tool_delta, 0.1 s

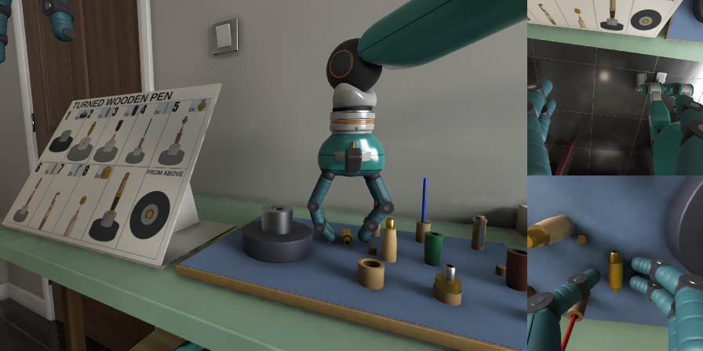R 127 129 375, 2 100 5, -97 1 22, 32, tips 0 -24 145, 12 25 146, -12 24 146. L -267 -117 293, 0 100 0, 93 0 -37, 126, tips 0 75 145, 12 -74 147, -12 -74 147. Head 22 7. Camera 941, 0 12 99, 100 0 0

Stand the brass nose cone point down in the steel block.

R511500498500494502486t500508498i500494499m500494499 L500500500
